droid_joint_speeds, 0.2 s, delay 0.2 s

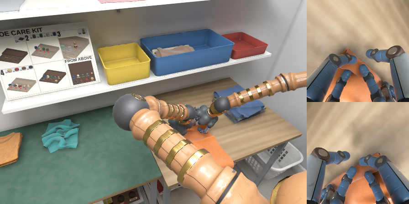R joints 25 89 -118 94 54 -51 -93, 801 -48 44, 47 9 -88, -88 0 -47, 59, tips 0 -40 179, 17 0 179, 0 38 179, -18 0 179. L joints 27 94 -125 96 55 -44 -90, 800 97 44, 47 -8 -88, 88 0 47, 60, tips 0 40 179, 17 0 179, 0 -39 179, -17 0 179. Torso joints 346. Base. Camera 79 498 920, 73 -26 -64, -33 -94 1

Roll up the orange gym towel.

[-0.02, 0.02, 0.04, -0.09, 0.41, -0.04, -0.29, 0.69, 0.000, 0.000, 0.000, 0.000, 0.000, 0.000, 0.000, 0.000, 0.000, 0.000, 0.000, 0.000, -0.02, 0.02, 0.02, -0.10, 0.49, 0.02, -0.37, 0.69, 0.000, 0.000, 0.000, 0.000, 0.000, 0.000, 0.000, 0.000, 0.000, 0.000, 0.000, 0.000, 0.000, 0.000, 0.000, 0.00]
